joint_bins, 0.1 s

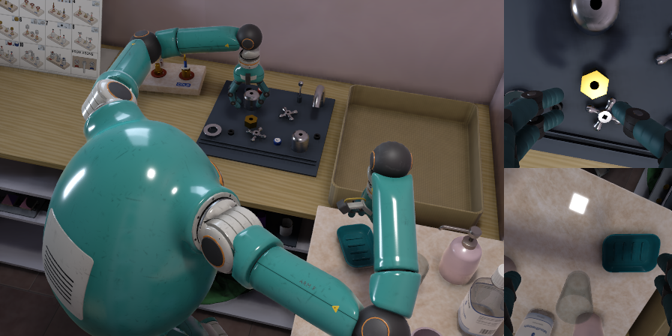R joints 10 95 42 127 -67 112 166, 303 -383 254, 0 1 -100, 50 87 0, 126, tips 0 -75 146, 12 74 147, -12 74 147. L joints 78 63 -46 98 -99 100 3, 520 252 99, -1 0 -100, 70 -71 0, 46, tips 0 32 145, 12 -31 147, -12 -31 146. Torso joints 423. Base. Camera -335 -725 1187, 46 51 -73, 75 -66 1

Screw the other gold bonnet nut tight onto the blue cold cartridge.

128 128 128 128 128 128 128 255 128 128 128 128 128 128 128 128 128 126 126 126 127 125 124 123 92 128 128 128 128 128 128 128 128 128 128 128 128 128
